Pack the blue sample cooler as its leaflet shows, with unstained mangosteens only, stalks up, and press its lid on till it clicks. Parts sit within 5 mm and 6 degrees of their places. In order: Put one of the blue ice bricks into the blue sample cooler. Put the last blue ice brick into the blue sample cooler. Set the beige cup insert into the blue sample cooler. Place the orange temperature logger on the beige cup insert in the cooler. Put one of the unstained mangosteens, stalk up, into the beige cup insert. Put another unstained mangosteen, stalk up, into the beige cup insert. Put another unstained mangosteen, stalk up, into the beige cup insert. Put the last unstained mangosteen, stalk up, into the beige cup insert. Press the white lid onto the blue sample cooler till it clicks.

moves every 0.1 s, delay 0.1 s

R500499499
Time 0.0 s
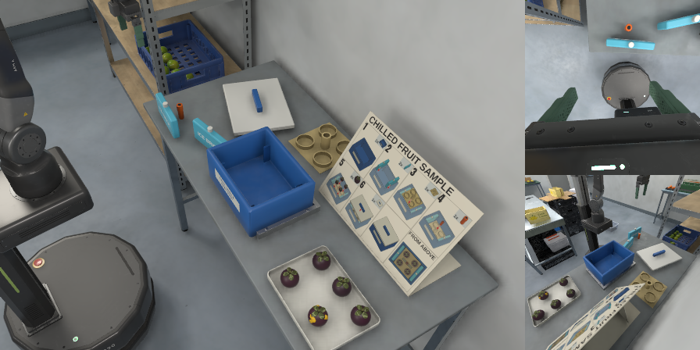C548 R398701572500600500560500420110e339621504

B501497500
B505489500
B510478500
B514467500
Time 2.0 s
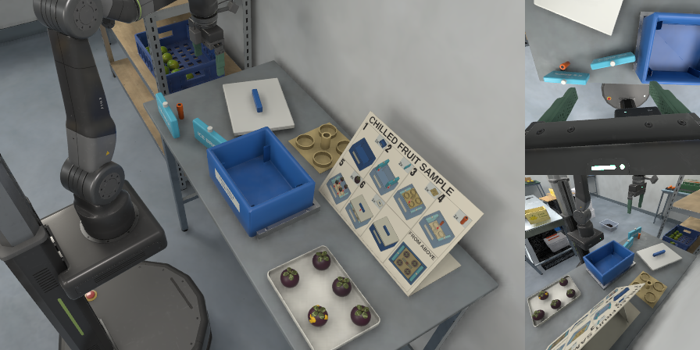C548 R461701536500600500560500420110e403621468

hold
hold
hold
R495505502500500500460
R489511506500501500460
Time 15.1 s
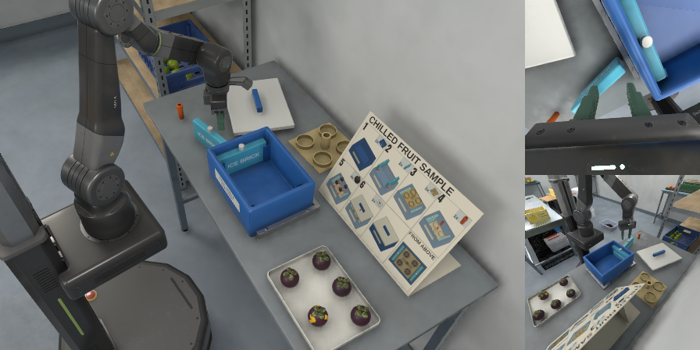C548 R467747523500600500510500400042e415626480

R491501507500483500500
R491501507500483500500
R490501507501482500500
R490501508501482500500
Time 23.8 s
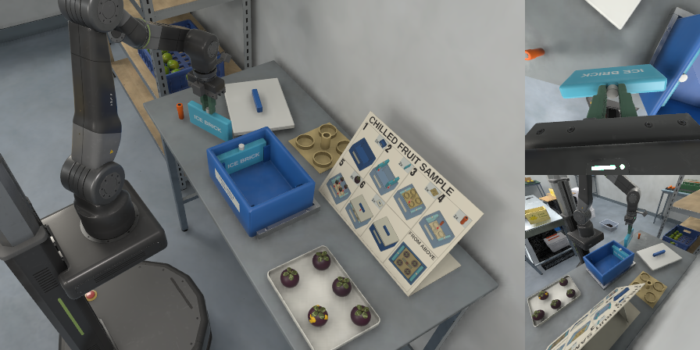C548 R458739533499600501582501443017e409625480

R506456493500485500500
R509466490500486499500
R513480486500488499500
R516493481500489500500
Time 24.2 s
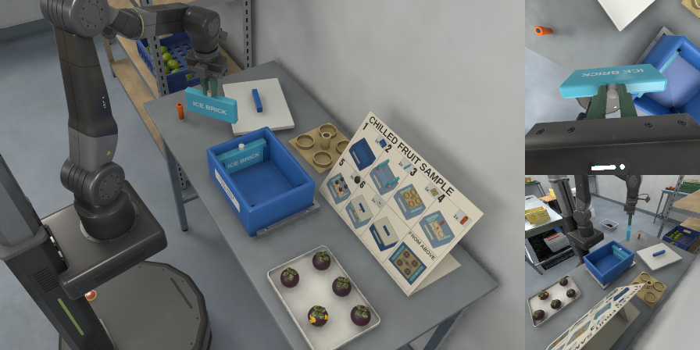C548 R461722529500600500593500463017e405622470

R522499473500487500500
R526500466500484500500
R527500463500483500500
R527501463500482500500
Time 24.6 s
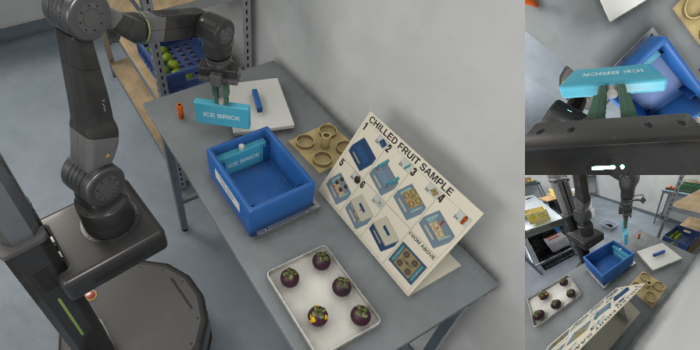C548 R471722517499600501599501485017e406621467

R527501463500482499500
R527501462500482499500
R528501461499482499500
R529501460499482500500
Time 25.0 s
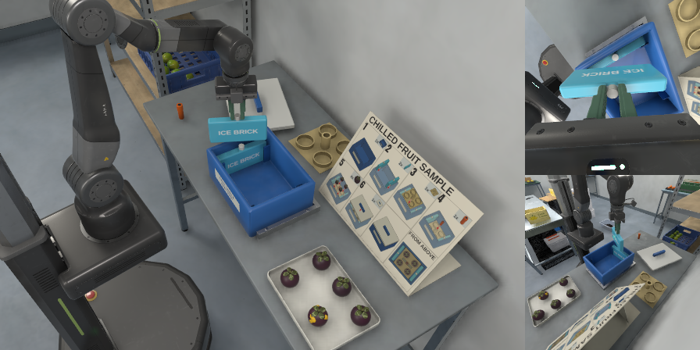C548 R484723501499600501599500512017e410621464

R529501459500483500500
R530502458500483499500
R529501459499484499500
R526501463499487500500
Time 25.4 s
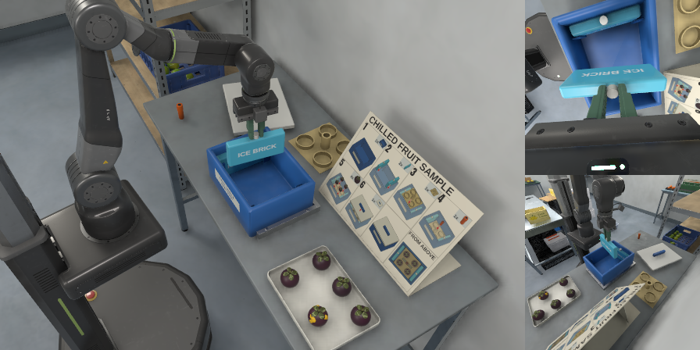C548 R499725481500600500591500541017e419623461

R520500473500491500500
R513500482500494499500
R505499491
hold
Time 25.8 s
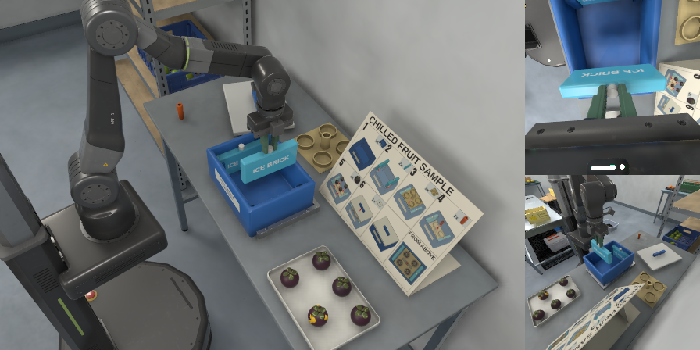C548 R505725472500600500587500550017e423624460

R499498500500500500500
hold
R500499499
R502501494
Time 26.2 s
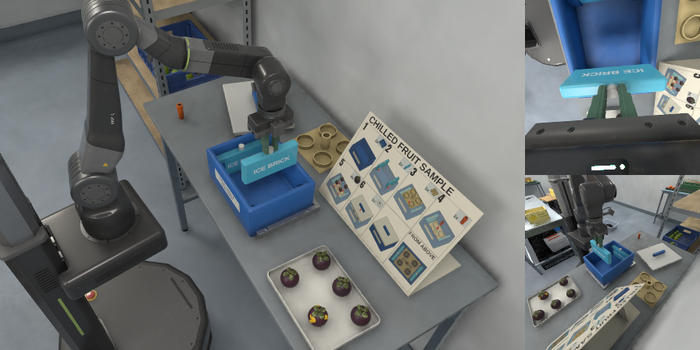C548 R505725472500600500587500550017e424624460

R505504488499500500500
R508509483499500499500
R510515481499500499500
R508521483499500499500
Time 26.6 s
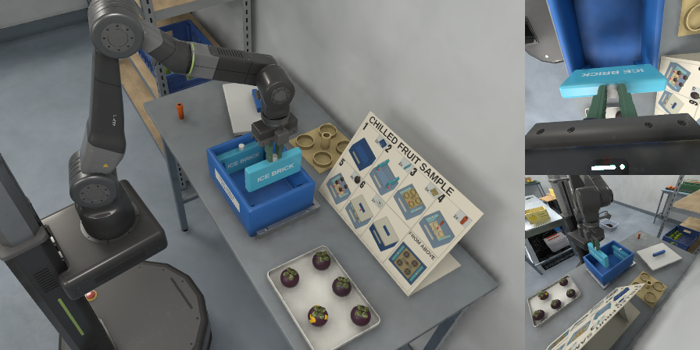C548 R509729466500600499587500550017e427625459

R506524487
R503525491
R502524494
R500522497
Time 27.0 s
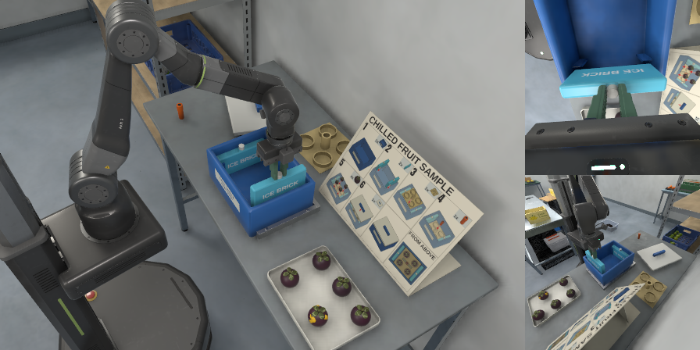C548 R512742461501600499587500550017e436629459

R499522499
R499522500
R499522500
R498520500
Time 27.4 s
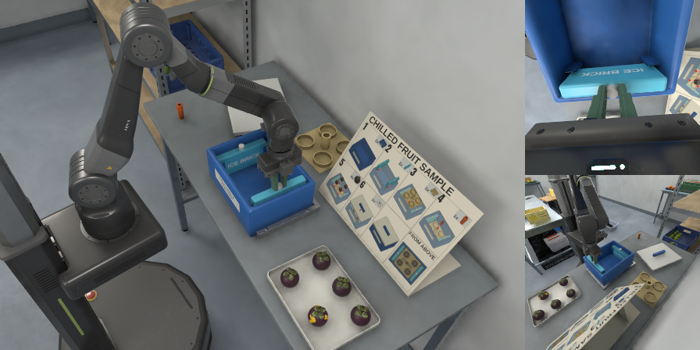C548 R512752461501600499587500550017e442632461

R498518500
R498513500
R498509500
hold
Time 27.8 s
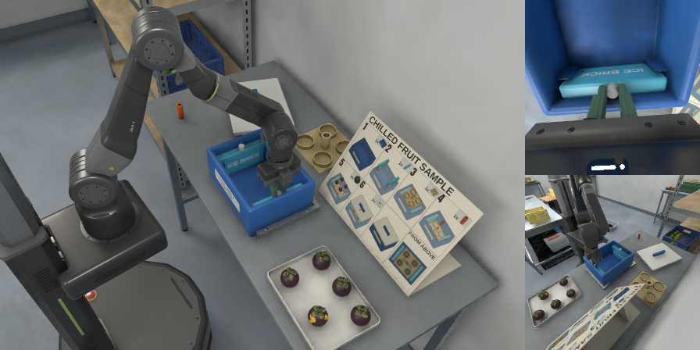C548 R512759461501600499587500550017e445634462

hold
R499501500500500500510
R499501500500500500506
hold
hold
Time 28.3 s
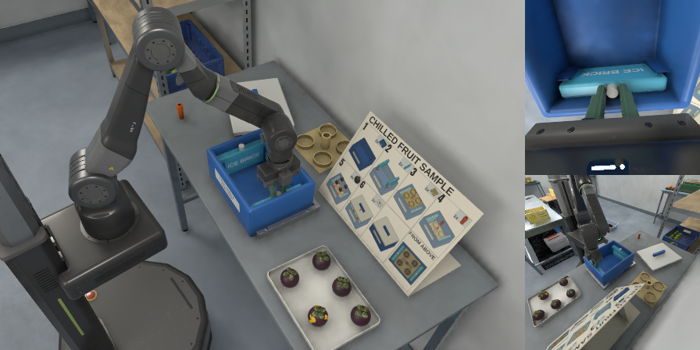C548 R512759461501600498587500550028e446635462

hold
hold
R499497500
R499490500
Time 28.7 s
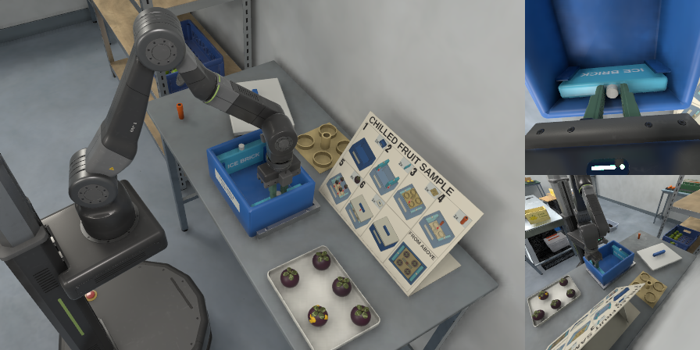C548 R512760461501600498587500550023e446635462

R499482501500500500537
R500473503
R503468508
R510472519
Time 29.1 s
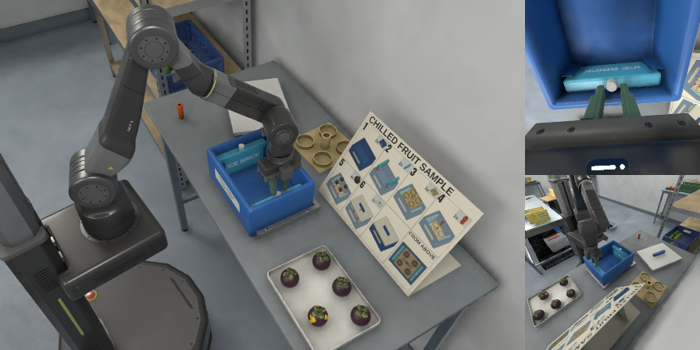C548 R512752461501600498587500550023e442632461

R516483530500499500500
R522495539
R525504544
R527508547501499500500
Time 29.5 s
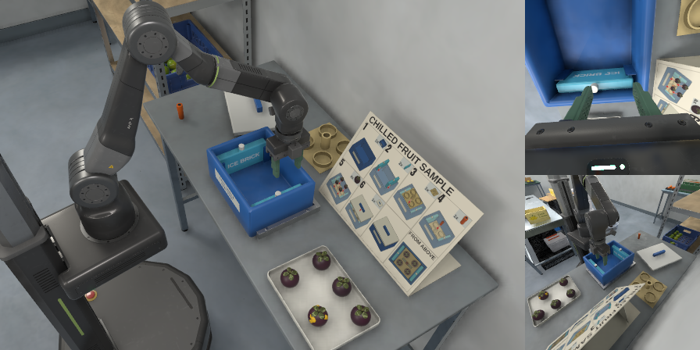C548 R519744473501600498586500551060e443633466

R526509547
R526510546501499500500
R526510546
R526510546
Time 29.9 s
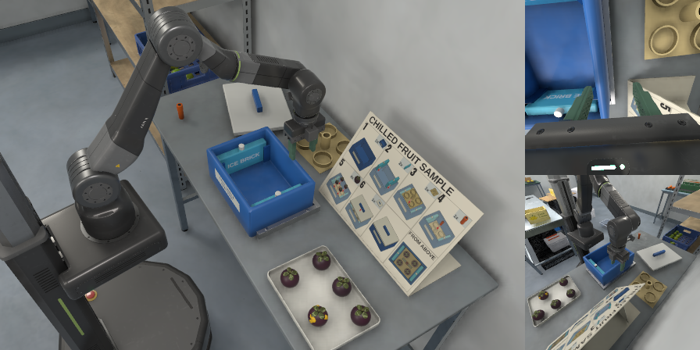C548 R531749494500600499586500552060e453643477

R525509546501499500500
R526509546
R526510545501499500500
R525510543
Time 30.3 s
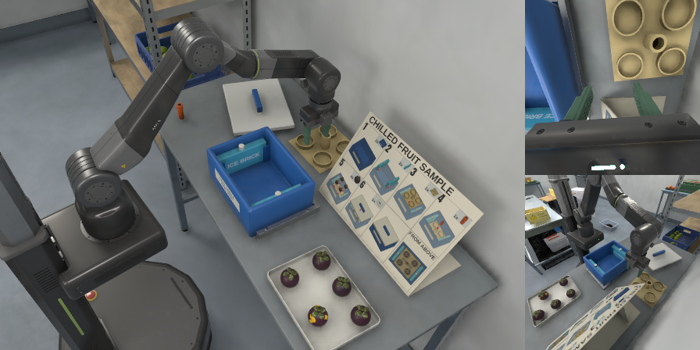C548 R543753515500600499585501553060e463656488

R522508540501499499500
R516506531
R511503520
R505501509
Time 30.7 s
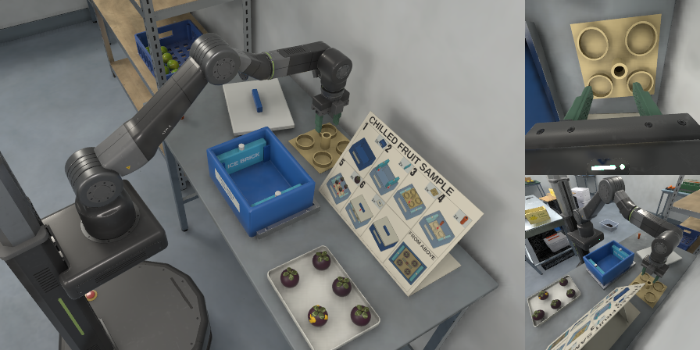C548 R553757532500600500584500554060e470672498

hold
R499499500500500500500
hold
hold
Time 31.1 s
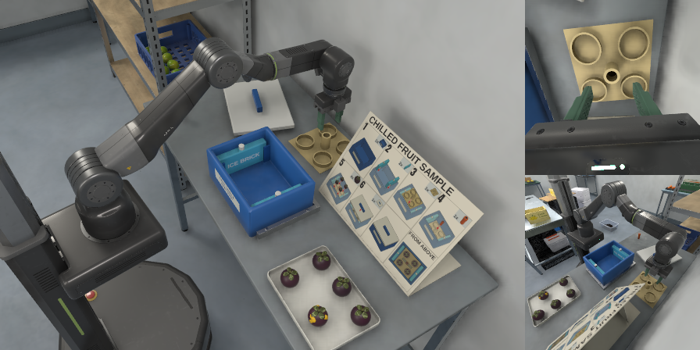C548 R554758534500600500584500554060e471675500

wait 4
R499498500
hold
hold
hold
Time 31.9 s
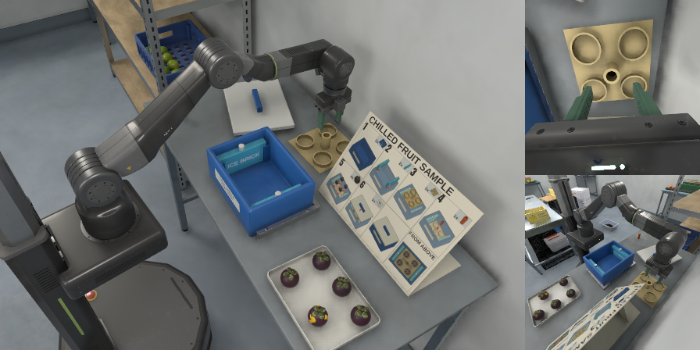C548 R554757535500600500584500554060e471675500

R497506500
R496514501
R496523501
R497530501500499500500
R498530501
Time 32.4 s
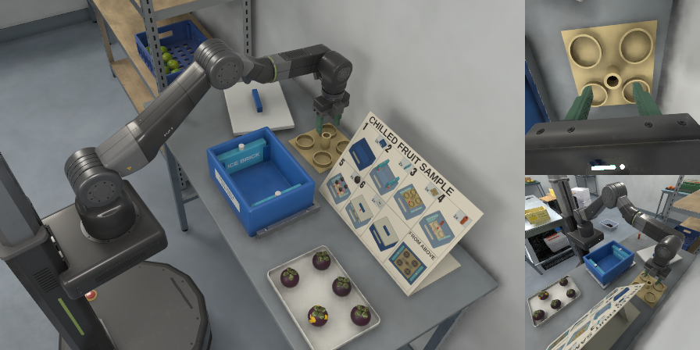C548 R553763535500600500584500554060e472677501

R499525500
R499517499
R499512499
R499505500
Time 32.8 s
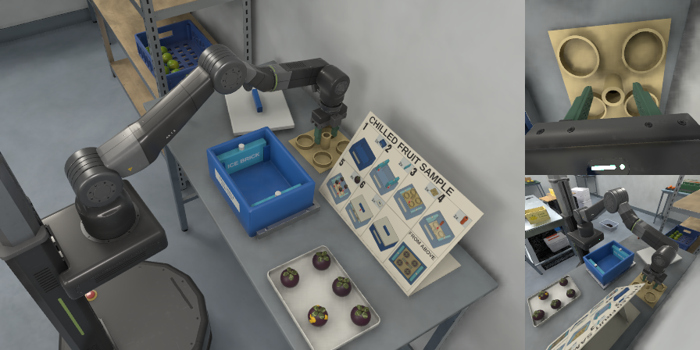C548 R553775535499600500584501554060e473682502

hold
hold
R499499499500500500460
R499499499500500500460
R499499500500500500460
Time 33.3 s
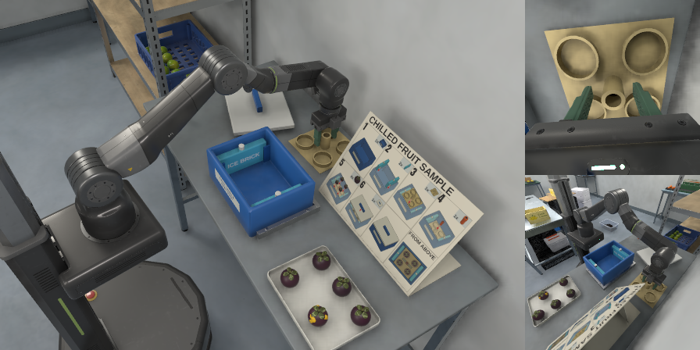C548 R553777535500600500584500554060e474682502

R499499500500500500460
R499500500500500500468
hold
hold
hold
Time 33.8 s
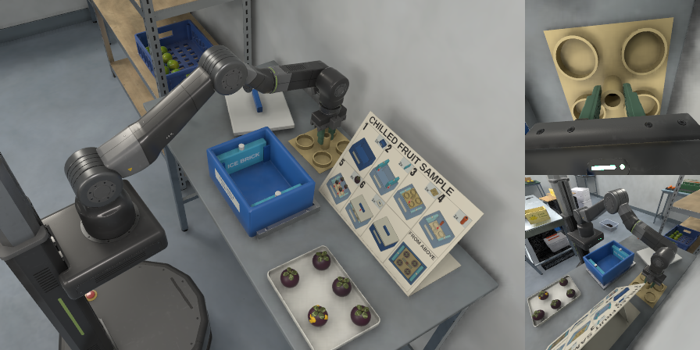C548 R553776535500600500584500554032e474682502

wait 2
R499494499
R499487499
R499476499
R497466498
R494458495500501500500
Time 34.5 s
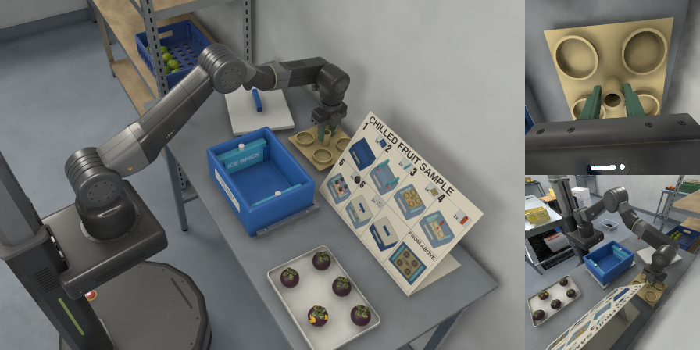C548 R553771535499600500584501554032e473680502

R491455493
R487456488
R483459484500501500500
R478466481
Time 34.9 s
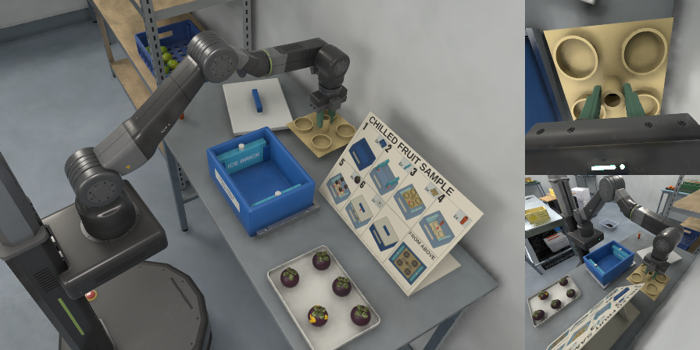C548 R549753532500600500584500554032e467668498

R475473479
R471479475500501500500
R467484471
R464489467
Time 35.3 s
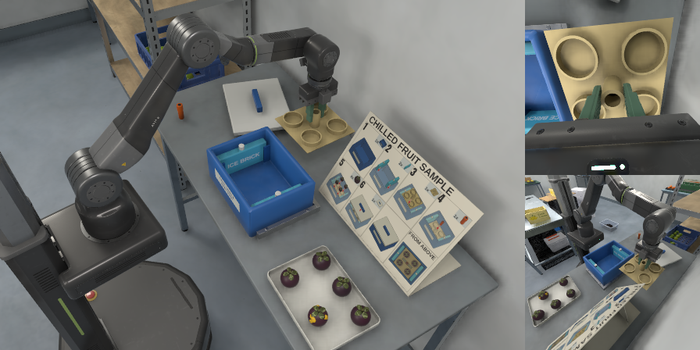C548 R539741522500600500585500552032e457652490

R462494466499501501500
R461498466
R460501465500501500500
R460502464500501500500
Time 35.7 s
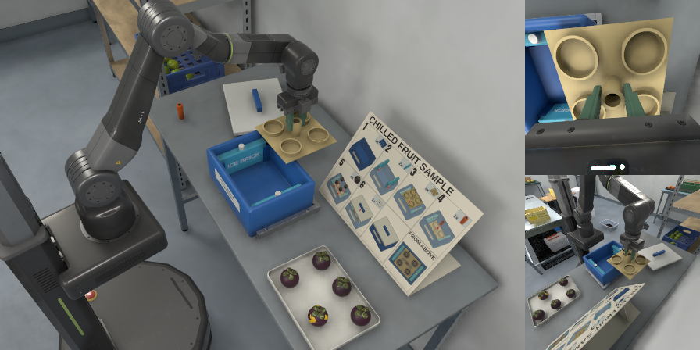C548 R523738508500600500586500551032e444638480

R460502465
R462502467
R465501470500501500500
R474500477
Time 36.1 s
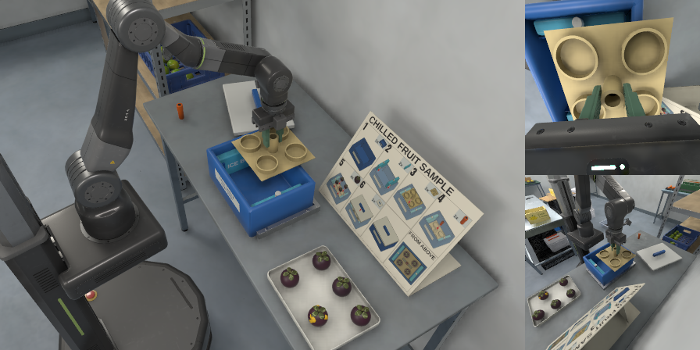C548 R506740492500600500586500550032e432629470

R483500485
R491500493
hold
hold
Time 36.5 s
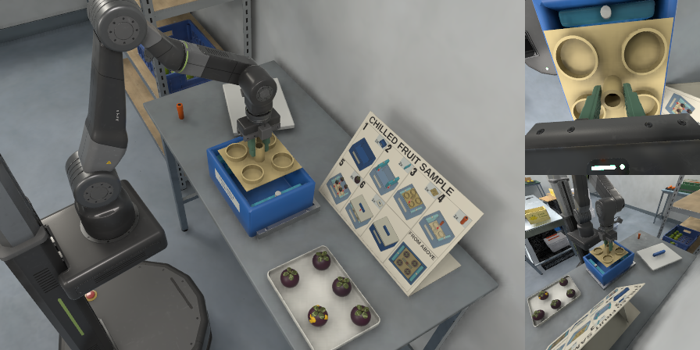C548 R497740485500600500587500550032e426626466

hold
hold
hold
R499507499
R499515499
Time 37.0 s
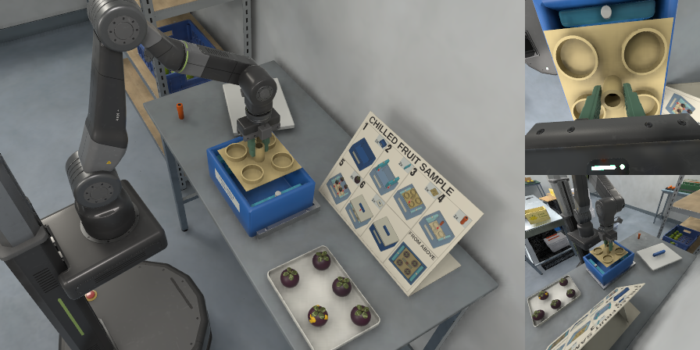C548 R498740485500600500587500550032e426626466

R499523500
R500528500
R499531500
R499531500
